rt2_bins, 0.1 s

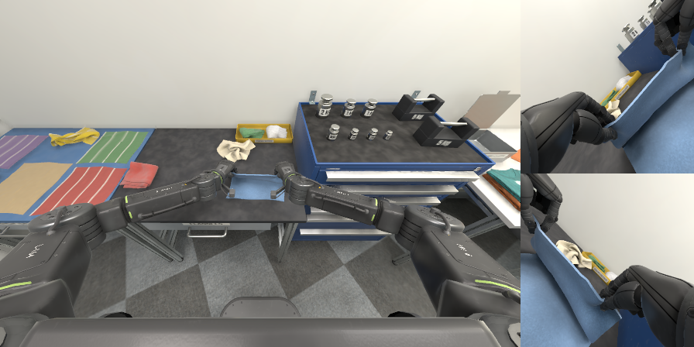R 586 -74 894, 43 10 -90, 88 20 44, 0, tips 9 37 105, 21 42 106, 6 50 106, -8 36 47, -19 35 43. L 596 112 892, 43 -13 -90, -85 27 -45, 0, tips 12 -32 106, 22 -41 105, 5 -42 107, -8 -36 47, -18 -35 43. Base. Head 0 50. Camera 131 0 1447, 64 0 -77, 0 -100 0

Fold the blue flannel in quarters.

0 123 129 123 129 124 127 255 128 128 128 128 128 128 128 128 128 128 128 128 128 128 128 124 130 123 127 125 127 255 128 128 128 128 128 128 128 128 128 128 128 128 128 128 128 128 128 128 128 128
